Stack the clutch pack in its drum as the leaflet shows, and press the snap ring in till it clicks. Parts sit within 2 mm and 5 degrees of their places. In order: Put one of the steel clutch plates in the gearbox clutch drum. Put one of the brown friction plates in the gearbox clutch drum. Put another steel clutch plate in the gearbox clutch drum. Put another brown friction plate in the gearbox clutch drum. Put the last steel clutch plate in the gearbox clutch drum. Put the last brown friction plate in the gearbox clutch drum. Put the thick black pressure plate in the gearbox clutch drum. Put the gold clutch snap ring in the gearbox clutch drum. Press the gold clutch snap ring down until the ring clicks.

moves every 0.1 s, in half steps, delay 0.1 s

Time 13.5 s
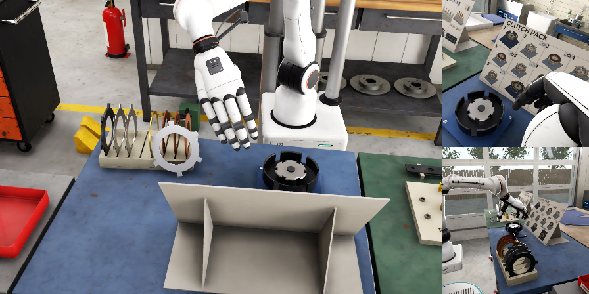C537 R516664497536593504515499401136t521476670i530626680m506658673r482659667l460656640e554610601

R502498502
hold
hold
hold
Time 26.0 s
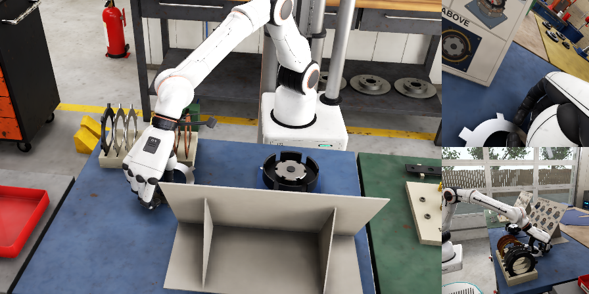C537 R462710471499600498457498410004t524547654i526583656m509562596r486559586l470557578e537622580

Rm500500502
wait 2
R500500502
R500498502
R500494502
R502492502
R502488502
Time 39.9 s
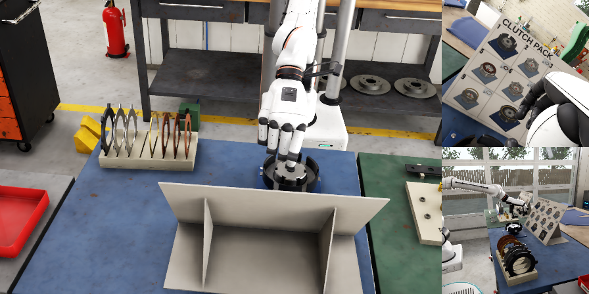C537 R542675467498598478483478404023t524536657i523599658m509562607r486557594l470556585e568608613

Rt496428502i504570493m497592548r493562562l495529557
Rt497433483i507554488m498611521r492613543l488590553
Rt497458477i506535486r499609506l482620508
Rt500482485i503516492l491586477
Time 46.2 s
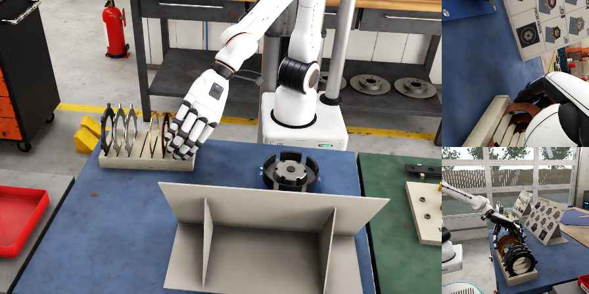C537 R478692518442581510493507401126t520499677i530639678m505654676r481653668l458644647e574608623

R502466500
R502438500
R509422494499500496500
R536424474500500486500
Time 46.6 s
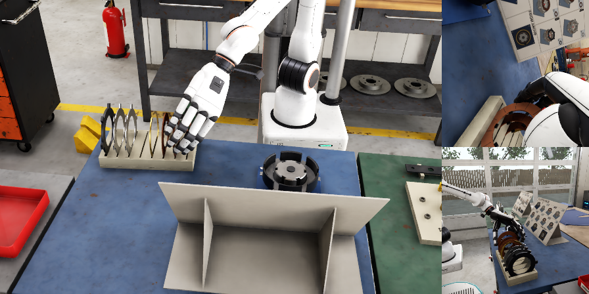C537 R478685518442581510493507401126t521499677i531639678m505654676r481653668l458644647e575608624

R563440451497502472500
R572462444497504456500
R566478448495502444500
R561486451493502436500
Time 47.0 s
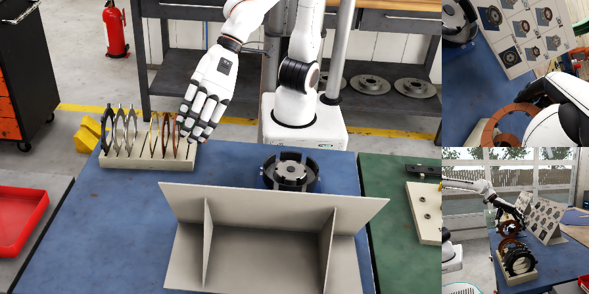C537 R490673509459591509493507401126t521499677i531639678m505654676r481653668l458644647e572608621

R558492456491504431500
R554498457490504429500
R552502459492504428500
R554506459492504428500
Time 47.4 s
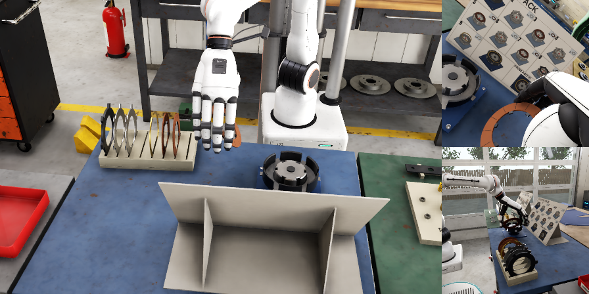C537 R506671499506600505495505400126t521499677i531639678m505654676r481653668l458644647e563608610

R556508460493504430500
R562510459493504432500
R568516458491504435500
R580524456492504440500
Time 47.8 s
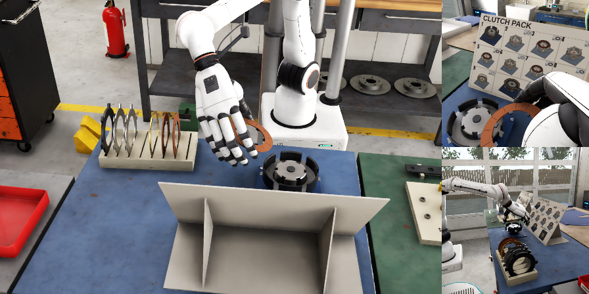C537 R521671490554584500495503400126t521499677i530639678m505654676r481653668l458644647e553611599

R586530457494504452500
R584540470497502470500
R571548486
R543542501
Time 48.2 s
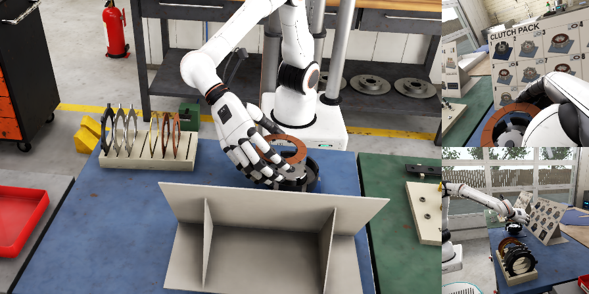C537 R540677481579561497495501400126t521499677i530639678m505654676r481653668l458644647e550613593

R517534507
R503518508
hold
R500498502
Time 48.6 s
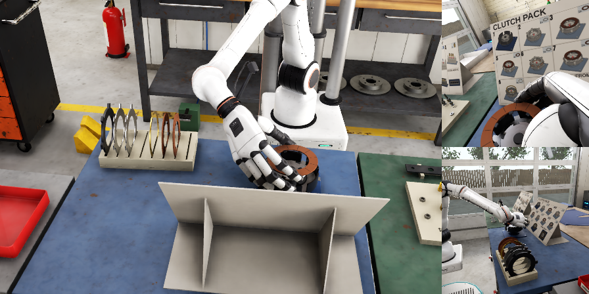C537 R546684481580560496494501400126t521499677i530639678m505654676r481653668l458644647e551612594

hold
hold
R500500502
R500502502500502502500
R500504502
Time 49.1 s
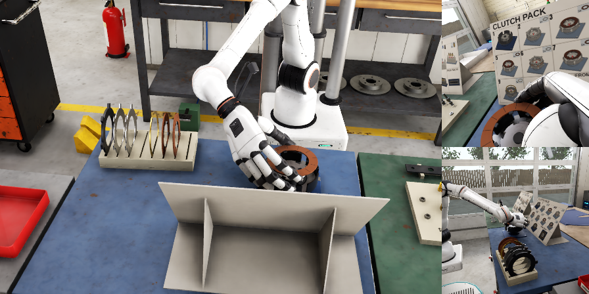C537 R546684481580560496494501400126t521499677i530639678m505654676r481653668l458644647e551612594

R500502502500500502500
hold
R500500502
hold
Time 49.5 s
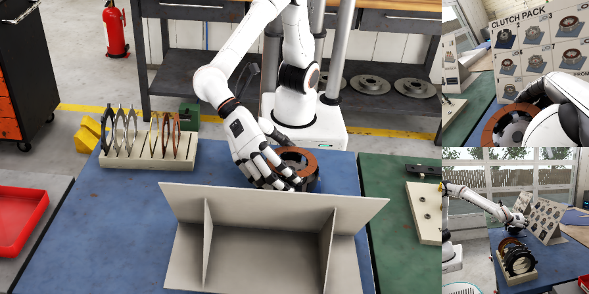C537 R546685481579561496494501400126t521499677i530639678m505654676r481653668l458644647e552612594

hold
Rt501511501i499489502m500505499r500501500l499505497
R500496502t500503501i500496501m500502500l500502499
R500494502t500499500i500501500m500499500l500499500
R500492500t500499500i500501500m500499499r500501499l501498501
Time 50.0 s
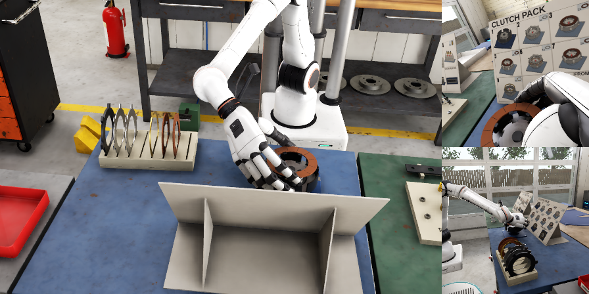C537 R546685481579561496494501400129t521498677i530640678m505657676r481654668l457647645e552612594

R500490500t500499500i500502500m500501499r500502498l500501500
R500488502t500498500i500502500m500503498r500503498l500503499
R500484502t501492500i500503501m500505497r500508495l501507496
R500480502t501487498i500509498m500506495r501512493l502510493
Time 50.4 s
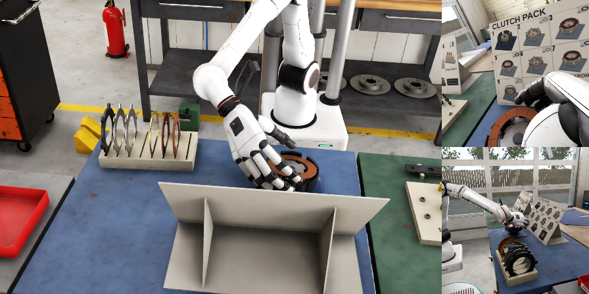C537 R546684481579561496494501400133t520496677i530642678m505657675r481656667l458647646e552612594

R500476502m500503497r501509495
R500474502m500499500r501504499l501503498
R500482502m500496502r501499502l501499501
Rm500495503r501498503l501497502
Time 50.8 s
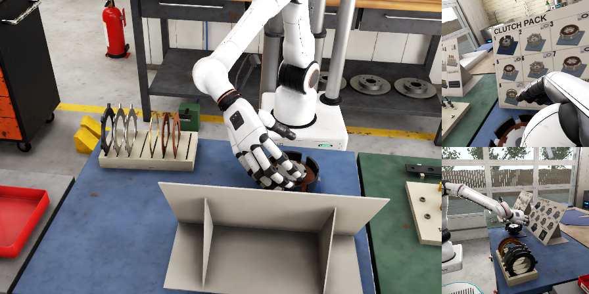C537 R546679481579561496494501400136t521483675i530651676m505661671r482667661l459657639e553611596

Rm500496503r500497503l500496503
Rm500496503r500496503l500496502
Rm500496502r500496503l500496503
R500490502m500496502r500496503l500497502
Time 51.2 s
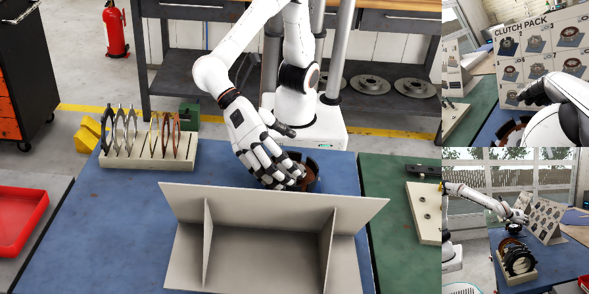C537 R546678481579561496494501400136t521483675i530651676m505655675r482663665l460652642e553611596

R500480502r500496503
R500464502r500495503
R500456500r500495503
R502462500r500495502
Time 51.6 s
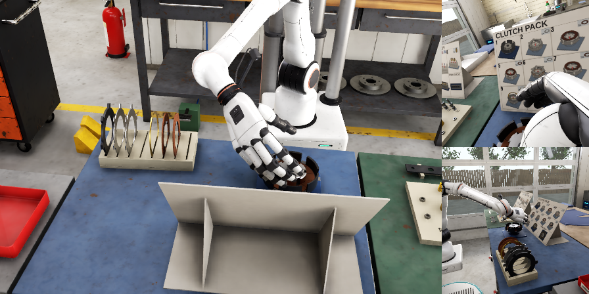C537 R546674481579561496494501400136t521483675i530651676m505651677r482658668l460648645e554611597

R502474502r500496502
R500486502500500500500
hold
hold
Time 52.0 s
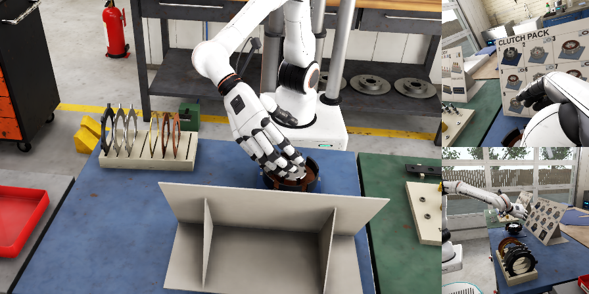C537 R546668481579561496493501400136t521483675i530651676m506651677r483653671l461647646e555611598

hold
Ri499499500m500498500
Ri497499500m500479500r500488502l499500500
Rt500501500i494499500m501434479r499453496l502471509
Ri493498500m502419446r502415463l508427496
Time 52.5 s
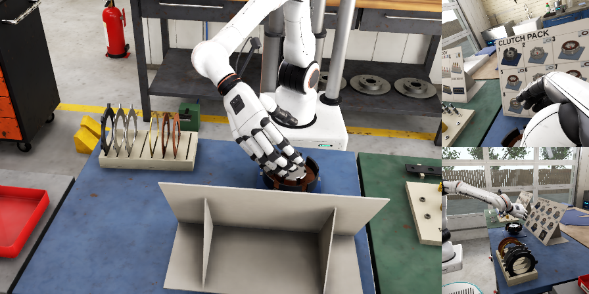C537 R545668481579561496493501400136t521483675i528650676m506636677r482643673l460646647e554611598

Rm503443435r504424428l510413457
Rm502479454r505460436l507446433
Ri499500500r502492467l504485452
Rm500499494r500499493l500501478
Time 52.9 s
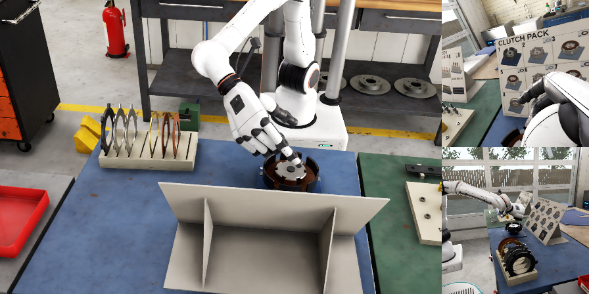C537 R545668481579561496493501400100t521484675i522648676m508563611r486557607l469554607e554611598

Rr500500497l500501494
Rr500500497l500501496
Rr500500497
Rr500500497
hold
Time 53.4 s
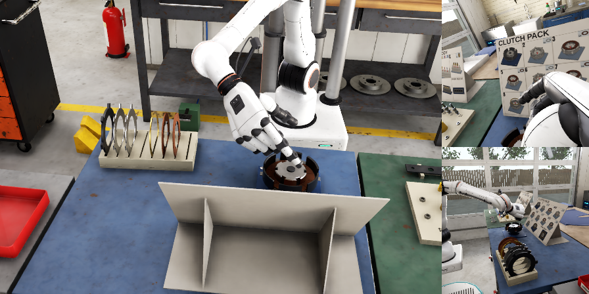C537 R545668481579561496493501400100t521484675i522648676m508562605r486556596l470556585e554611598

Rr500501498
hold
R498496502500500502500t500510502i499489502
R490486504507502503500t500516502i499484502
R479474506513506508500t500517501i500483501
R461462509522510513500t500512500i500487500
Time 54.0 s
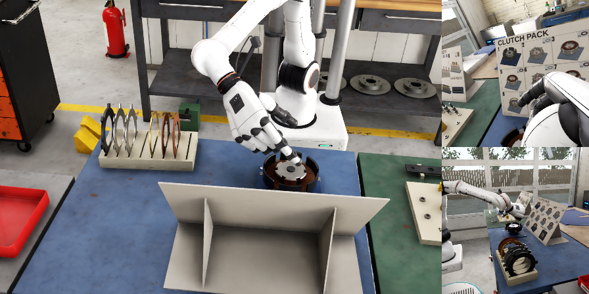C537 R545667481578562496493503400085t521493677i521638678m508562605r486557594l470556585e554611598

R447454509529514517500t500511500i500487500
R435456511532518519500t500513500i500487500
R429460512532522521500t500513500i500487500
R425466512530524521500t500511500i500488500
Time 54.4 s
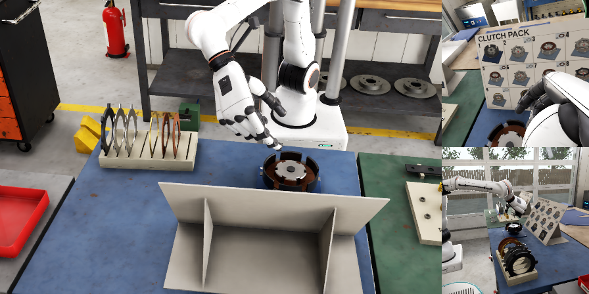C537 R533659483571571502481521404059t521510677i521619678m508562605r486557594l470556585e554611597

R425472514526524520500t500510500i500488500
R422478517524526520500t500510500i500488500
R420484519522526521500t500509500i500488500
R420488521520526521500t500510500i500489500
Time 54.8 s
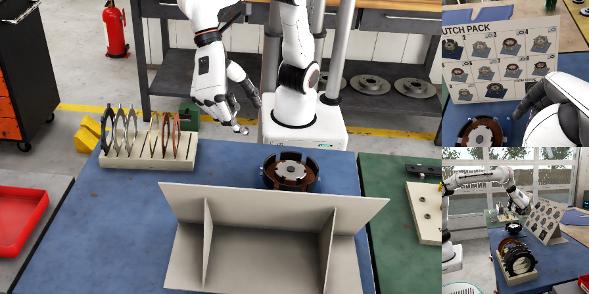C537 R516653486560580504458536416038t521524677i521604678m508562605r486557594l470556585e550613594

R423492523517528519500t500510500i500488500
R421494525517530519500t500511500i501488500
R421498527515528520500t500511500i500495500
R424502529513528520500t500511500i500494500
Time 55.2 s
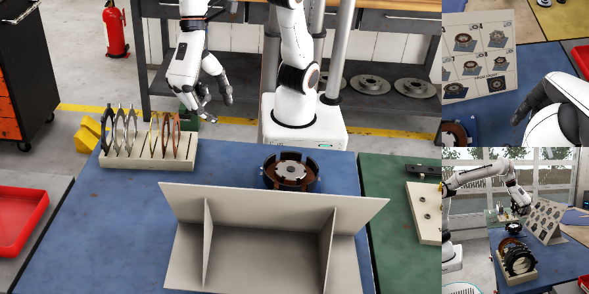C537 R497652491549587503436538433018t521537677i522590678m509562605r486557594l470556585e547614591

R424502533511528520500t500500499i500497499
R425504535511528518500t500504498i501490498m500500498r500500497l501500498
R425506537509530519500t500504500i500499500m500500501r500500499l501500500
R425510537510530521500t500505499i500497499m501500500l500500499
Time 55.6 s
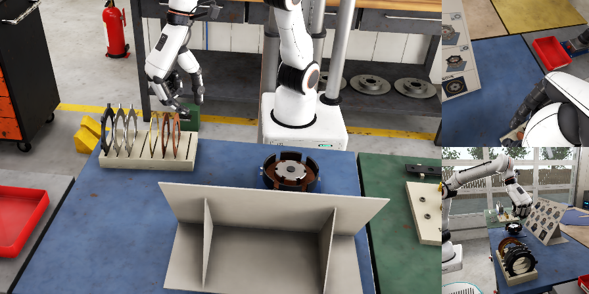C537 R480652497537593502419534452007t521544676i523583677m509562605r486557594l470556584e545615590

R428510540510528521500t501509498i501493498m500500496r500501497l500500497
R428510540508528521500t500501501i500503501m500500501r500500501l500500501
R430510542506528521500t500501500i500501500m500500501r500500501l500500501
R431514546506528521500t501506498i501495498m500500498r500500498l500500498
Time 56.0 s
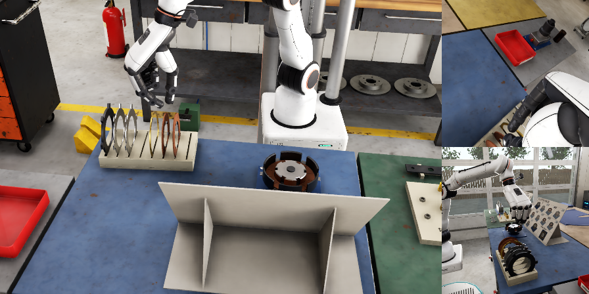C537 R462655505524597500406523474000t522552675i523578676m509562603r486557591l470556582e544615591

R433514546506528521500t500498501i499503501m500500501r500500501l500500501
R437514547506528523500
R442512544504524522500
R457510533503518518500
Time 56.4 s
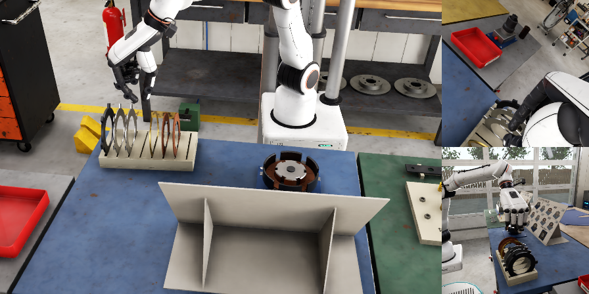C537 R446658515509600500400509496000t522550676i523582678m509562605r486557593l470556584e545614593

R473508523502512512500
R488504512
hold
hold
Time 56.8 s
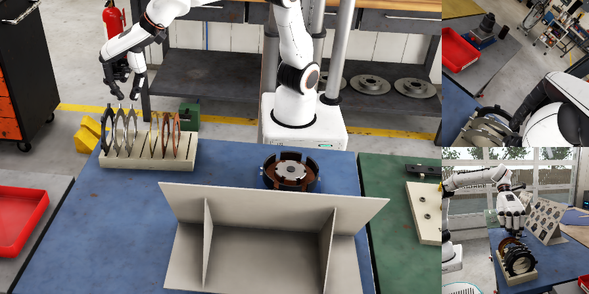C537 R439660520500600500400501506003t521549677i522584678m509562606r486557594l469556585e545614594

hold
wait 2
R502500502
hold
R502498502
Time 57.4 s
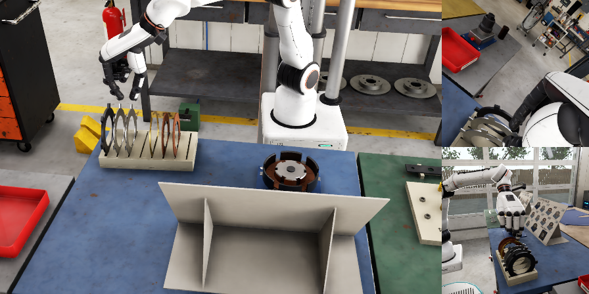C537 R439660520500600500400500505003t521549677i522584678m509562606r486557594l469556585e545614594

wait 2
R504512499501504504500
R506528499499506508500
R506540499499504508500
R504542501501502506500
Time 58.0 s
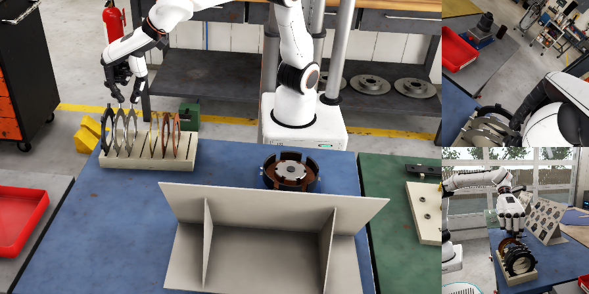C537 R439663520497600500400497508003t521549677i522584678m509562606r486557594l469556585e547613595

R502540502
R502532502
R502520502
R502510500
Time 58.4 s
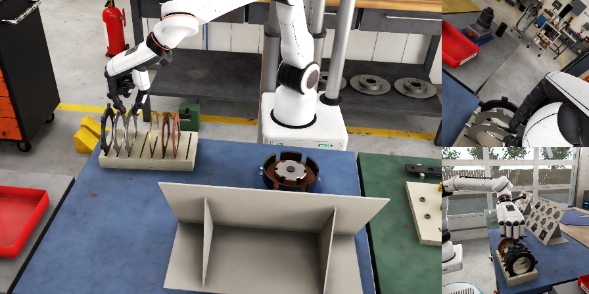C537 R439672520495600501401495509003t521549677i522584678m509562606r486557594l469556585e548613595

R502504502
hold
R500498502
hold
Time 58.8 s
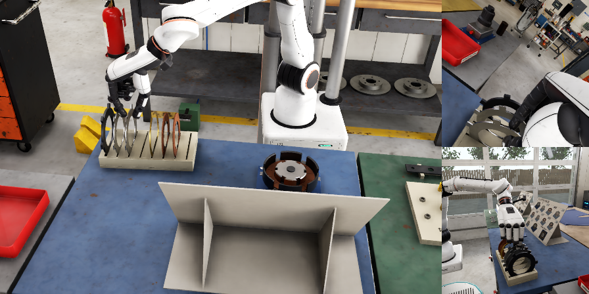C537 R439673520495600501401495509003t521549677i522584678m509562606r486557594l469556585e548613595

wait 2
Rt500506500i501495500
hold
Rt500506500i501495500
Rt500505500i501495500
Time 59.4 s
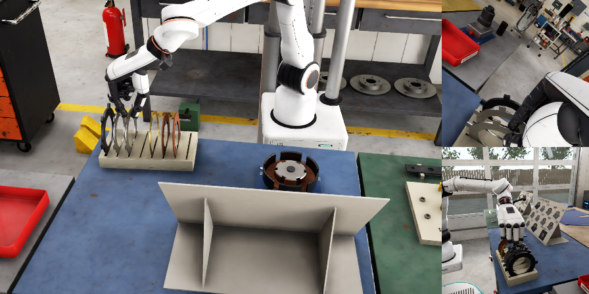C537 R439673520495600501401495509000t522554677i523579678m509562606r486557594l469556585e548613595

Rt499505500i500495500
Rt500504499i500496499m500500499
Rt501510496i501489496m500500496r500500497l501500497
Rt502517493i503483493m500499495r500500496
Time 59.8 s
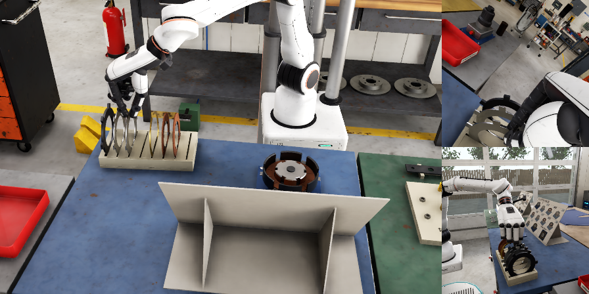C537 R439673520495600501401495509000t521557677i523577679m509562605r486557594l470556585e548613595

Rt502519492i503481492m500500495r500500496l501501496
Rt502520493i503481492m500500495r500500496l501501496
Rm500500496r500500496
Rm500500496r499500496l500501497
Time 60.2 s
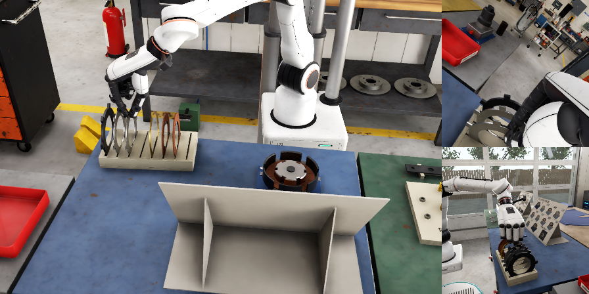C537 R439674520495600501401495509000t521558676i523575678m509562598r486557588l470557580e548613595

Rm500500496r499501496l500501497
Rm500500496r500501496l500501497
Rm500500496r500501496l500501497
R502496502m500501496r500501496l500501497
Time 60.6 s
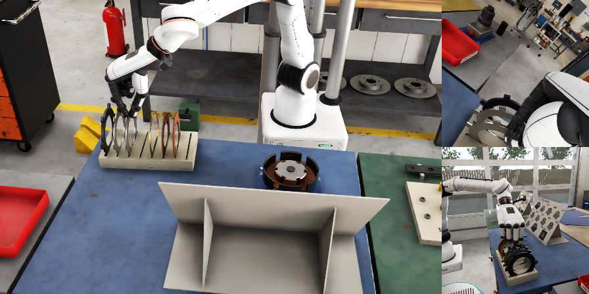C537 R439674520495600501401495509000t521558676i523575678m509562593r486558584l470558576e548613595

hold
Rm500502498r499502498l500501498
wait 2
R500496500m500500499r500502499
R500494500
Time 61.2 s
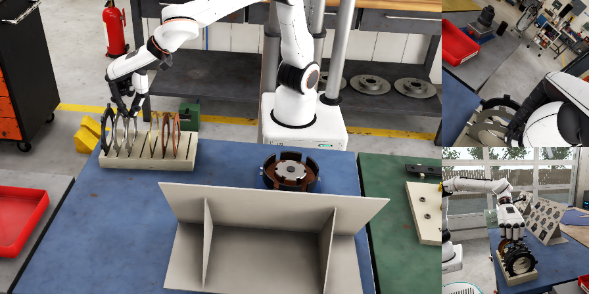C537 R439673520495600501401495509000t521558676i523575678m509564590r486560580l469560572e548613595

R502490502
R502486502
R502478502
R502474502
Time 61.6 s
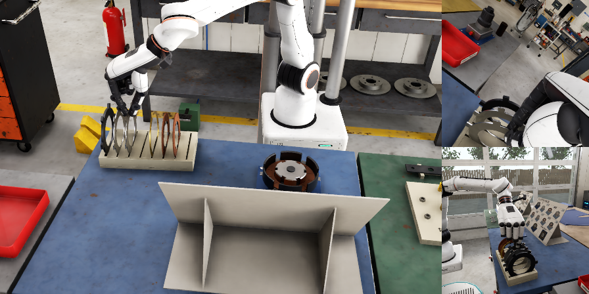C537 R439672520495600501401495509000t521558676i523575678m509564589r486561579l469560572e548613595

R502474502
R502476502
R500478502
R502482502
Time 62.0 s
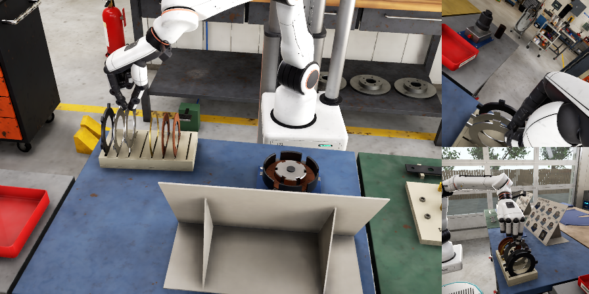C537 R439667520495600501401495509000t521558676i523575678m509564589r486561579l469560572e548613595

R502490502
R502492500
hold
hold
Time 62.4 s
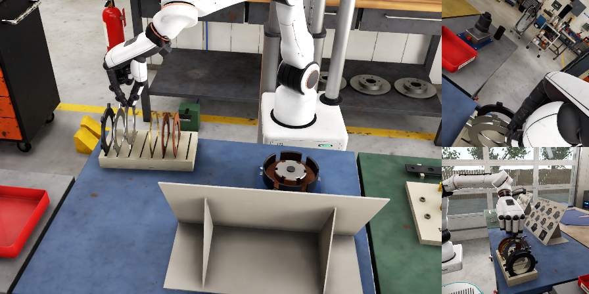C537 R439665520495600501401495509000t521558676i523575678m509564589r486561579l469560572e548613595

hold
hold
hold
hold
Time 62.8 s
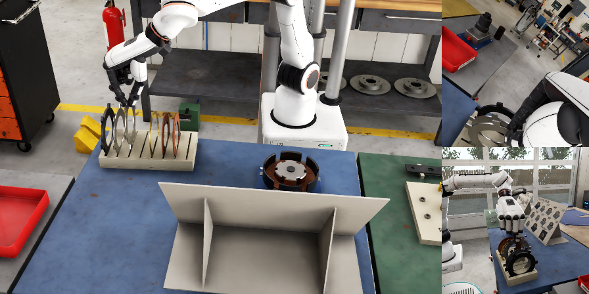C537 R439665520495600501401495509000t521558676i523575678m509564589r486561579l469560572e548613595

R500498502
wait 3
R496496503
R490496504499502496500
R482498503498502490500
